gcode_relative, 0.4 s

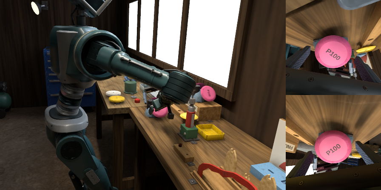R 402 -85 68, 26 74 -62, -94 6 -33, 105. L 449 49 68, -25 -75 -61, 77 -54 34, 110. Base. Camera -176 -1015 466, 43 85 -29, 90 -44 4

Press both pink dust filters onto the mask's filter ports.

T1 G91 G1 X-9.0 Y-28.4 Z63.7 A0.0 B0.0 C0.0 S110.0
T2 G91 G1 X9.3 Y29.1 Z63.6 A0.0 B0.0 C0.0 S110.0
